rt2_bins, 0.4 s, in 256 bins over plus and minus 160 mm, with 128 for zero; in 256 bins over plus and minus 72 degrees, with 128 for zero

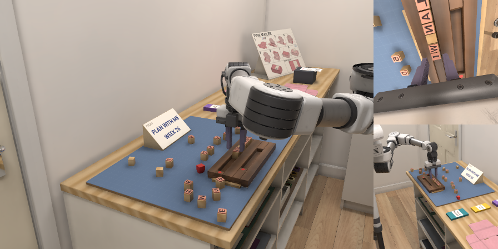R 594 -12 63, 0 0 -100, -100 3 0, 31. Base. Camera 286 883 498, 44 -82 -36, -89 -46 -2

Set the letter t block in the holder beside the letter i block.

0 165 154 135 128 128 132 184 128 128 128
